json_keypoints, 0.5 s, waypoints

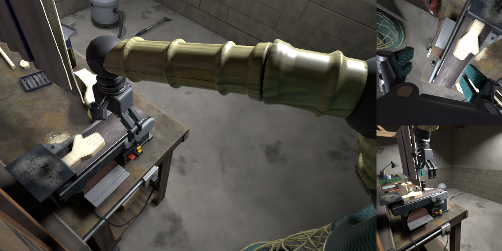R 820 -437 1261, 0 1 -100, 78 -62 0, 108. Camera 769 1 1839, -20 -58 -79, -98 15 14
{"arm": {"points": [820.1, -437.5, 1381.1, 770.0, -396.7, 1261.4, 870.3, -476.8, 1260.9]}}

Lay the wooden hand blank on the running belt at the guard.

{"done": true}
